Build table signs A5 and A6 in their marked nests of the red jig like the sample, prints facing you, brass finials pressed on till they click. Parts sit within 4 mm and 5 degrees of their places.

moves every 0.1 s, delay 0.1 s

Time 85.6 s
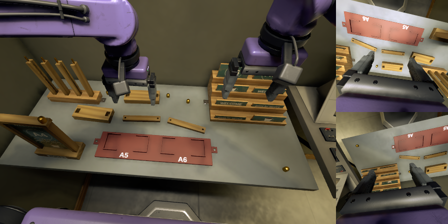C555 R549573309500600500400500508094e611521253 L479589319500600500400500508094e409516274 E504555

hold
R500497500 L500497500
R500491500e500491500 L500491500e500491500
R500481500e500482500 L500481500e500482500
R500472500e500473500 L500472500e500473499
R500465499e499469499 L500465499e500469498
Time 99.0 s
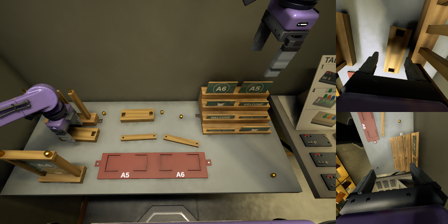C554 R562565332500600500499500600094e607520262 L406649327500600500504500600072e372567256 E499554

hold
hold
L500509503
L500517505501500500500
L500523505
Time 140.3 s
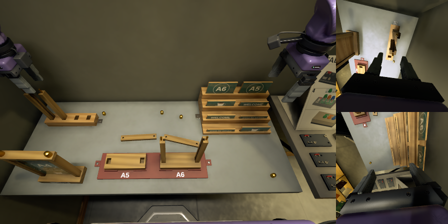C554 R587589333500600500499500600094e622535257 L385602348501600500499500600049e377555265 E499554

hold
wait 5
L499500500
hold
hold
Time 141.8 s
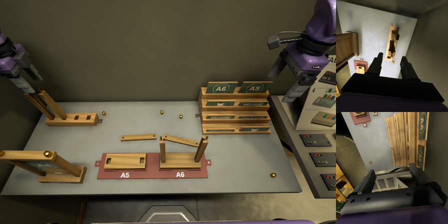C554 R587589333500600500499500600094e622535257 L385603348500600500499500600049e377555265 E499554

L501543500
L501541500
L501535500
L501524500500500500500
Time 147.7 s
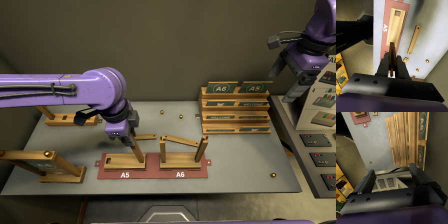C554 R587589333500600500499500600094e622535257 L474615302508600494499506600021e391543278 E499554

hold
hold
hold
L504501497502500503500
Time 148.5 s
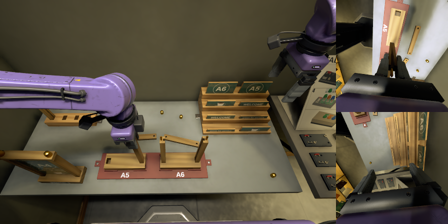C554 R587589333500600500499500600094e622535257 L476616300502600498499502600021e396540281 E499554

L502508498501500501524e503504505
hold
hold
hold
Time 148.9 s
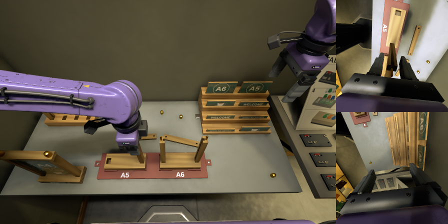C554 R587589333500600500499500600094e622535257 L477619299500600500499500600045e398540282 E499554

hold
hold
hold
L500485500
L499470500500500500503
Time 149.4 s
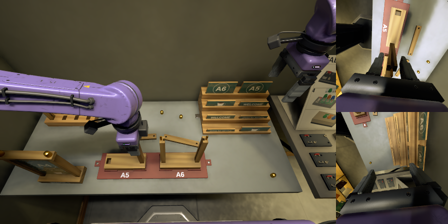C554 R587589333500600500499500600094e622535257 L477619299500600500499500600045e398541283 E499554

L494455503
L486449506500500501500e488485478
L469457514500500502500
L451468522500500503500
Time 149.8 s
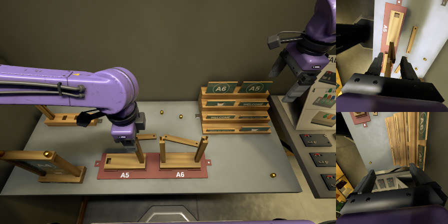C554 R587589333500600500499500600094e622535257 L475608300500600500499500600048e396536278 E499554

L437483528499500504500
L429492531499500505500e466521472
L427498532499500505500
L426501533500500505500
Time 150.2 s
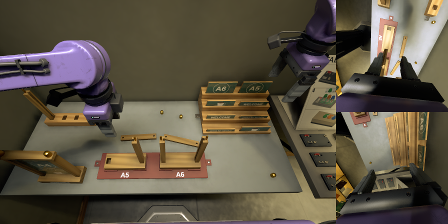C554 R587589333500600500499500600094e622535257 L460600307497600500499500600048e387539269 E499554

L426502533500500505500
L426502533500500506500
L426502533500500506500
L426502533500500506500e487519487
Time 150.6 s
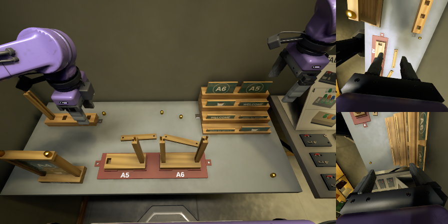C554 R587589333500600500499500600094e622535257 L438600317493600500499500600048e379546262 E499554

L425502533500500506500
L425502533500500506500
L425502533500500506500
L425502533501500505500
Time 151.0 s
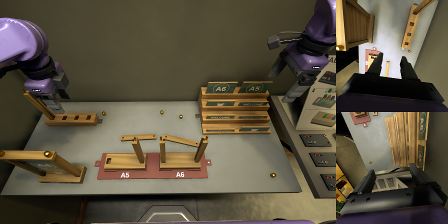C554 R587589333500600500499500600094e622535257 L416601327488599499499501600048e375551258 E499554

L426502532500500505500
L425502532501499505500
L426502532500499506500e504506512
L428502532501500506500
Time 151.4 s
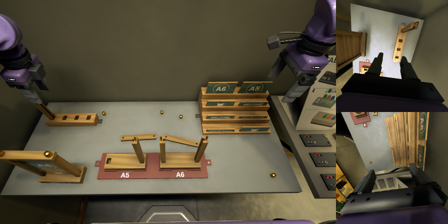C554 R587589333500600500499500600094e622535257 L394601337484599499499501600048e375553259 E499554

L437502528500500505500
L449502523501500504500
L466501514501500503500
hold
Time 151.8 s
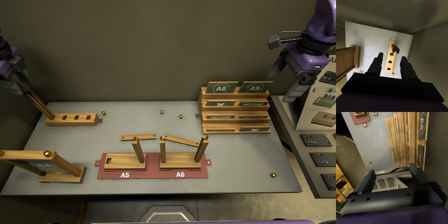C554 R587589333500600500499500600094e622535257 L374601346480598499499501600048e377554263 E499554

L492500503
hold
L499500501500500501500
hold
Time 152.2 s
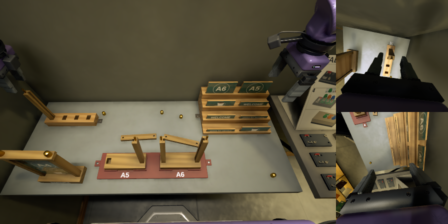C554 R587589333500600500499500600094e622535257 L369602348478598500499500600048e377554265 E499554

L500500500
L500502500
L501511500
L501523500
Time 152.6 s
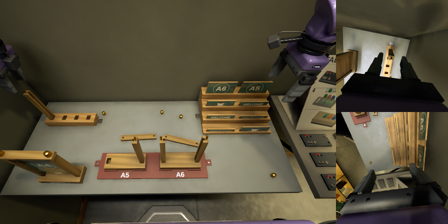C554 R587589333500600500499500600094e622535257 L369602348477597500499500600048e378554265 E499554

L501534500
L501540500
L500538500
L500533500
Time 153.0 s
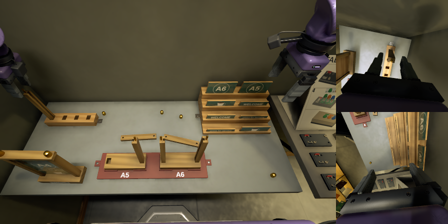C554 R587589333500600500499500600094e622535257 L370610348477597500499500600048e377556265 E499554

L501523500
L501514500
L501506500500500500500
hold
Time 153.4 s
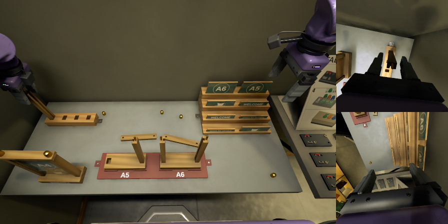C554 R587589333500600500499500600094e622535257 L370618348477597500499500600048e377558265 E499554

hold
L500500500500500500460
L500500500500500500460
L500500500500500500463
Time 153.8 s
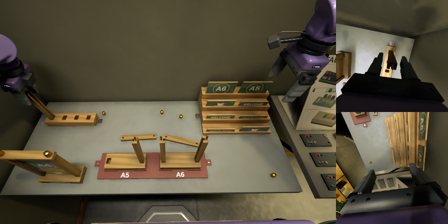C554 R587589333500600500499500600094e622535257 L370619348477597499499500600037e377558265 E499554

hold
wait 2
L500486500
L500472500e500496498
L500456500
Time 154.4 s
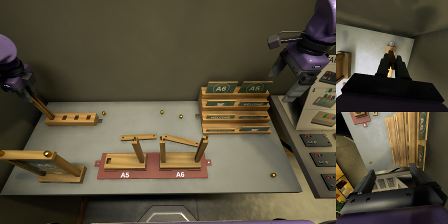C554 R587589333500600500499500600094e622535257 L370619348477597499499500600021e377558265 E499554

L503449498
L514455491499500499500
L529468483
L545484474498500498500
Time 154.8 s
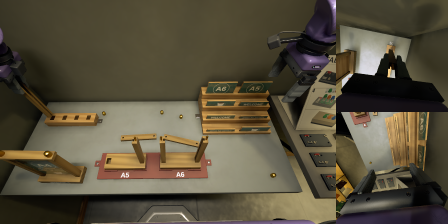C554 R587589333500600500499500600094e622535257 L371605348477597500499500600021e377555264 E499554

L555496468497500497500
L561503464497499496500
L564506462496499495500
L565507462496500495500e496501491
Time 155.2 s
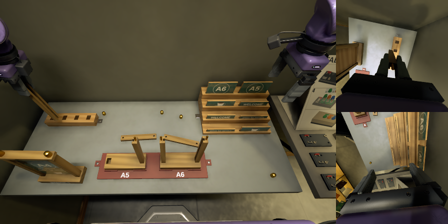C554 R587589333500600500499500600094e622535257 L385601340479598498499501600021e375553260 E499554

L566508461496500495500
L565508461496500496500
L565508461497500496500
L565507461497500496500
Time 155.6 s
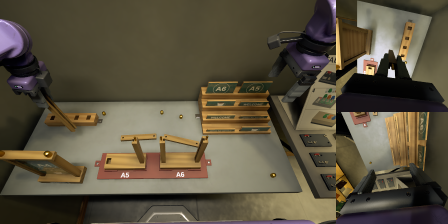C554 R587589333500600500499500600094e622535257 L405603328484599495499505600021e374553257 E499554

L565507462497500495500
L565507462496500495500e507491510
L561508464e508491513
L549511467497500496500
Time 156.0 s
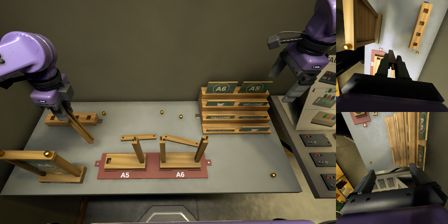C554 R587589333500600500499500600094e622535257 L424605317487599493499507600021e375551258 E499554

L535514472
L520513480
hold
hold
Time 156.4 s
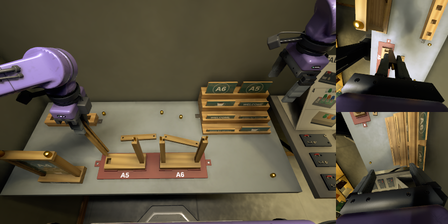C554 R587589333500600500499500600094e622535257 L437609308490599491500510600021e377550261 E499554

hold
hold
hold
L501502493
L502504488
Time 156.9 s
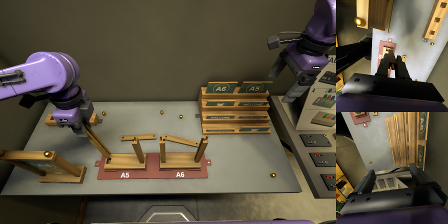C554 R587589333500600500499500600094e622535257 L438610307491599490500510600021e377550261 E499554

L502505485
L502504487499500500500
L501505492
L500505497
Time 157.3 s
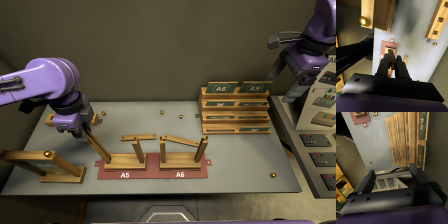C554 R587589333500600500499500600094e622535257 L438611303491599490500510600021e376551259 E499554

L499505500
L498503502
L497501502
L497501502
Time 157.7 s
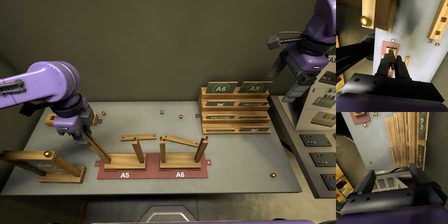C554 R587589333500600500499500600094e622535257 L438613303491599489500511599021e376551259 E499554

L500501500501500501500
L503502498502500502500
L508503494504500505500
L511503492505500507500
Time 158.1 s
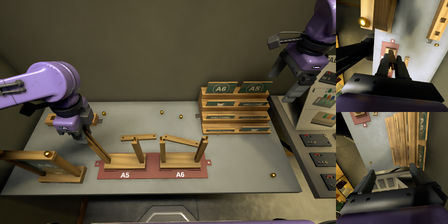C554 R587589333500600500499500600094e622535257 L438613303490599490500510599021e376551259 E499554

L510502492505500506500
hold
hold
hold
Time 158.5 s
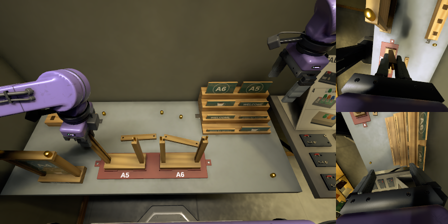C554 R587589333500600500499500600094e622535257 L440614301484599495499505600021e377549262 E499554

hold
L500500500499500500500
hold
hold
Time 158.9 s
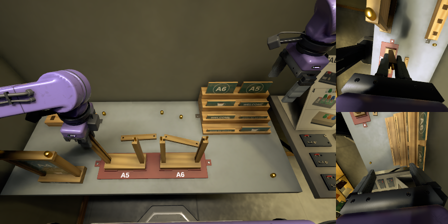C554 R587589333500600500499500600094e622535257 L441614301484599495499504600021e378549262 E499554

L504501497501500503500
L508504494503500505500
L509508493504500506500
L508512494
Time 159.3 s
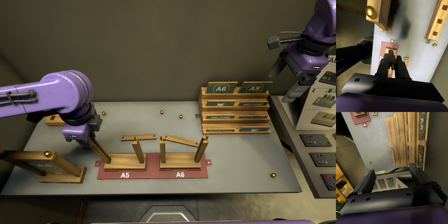C554 R587589333500600500499500600094e622535257 L442614300482598496499504600021e379547263 E499554

L505511497
L502508498501500501524
hold
hold
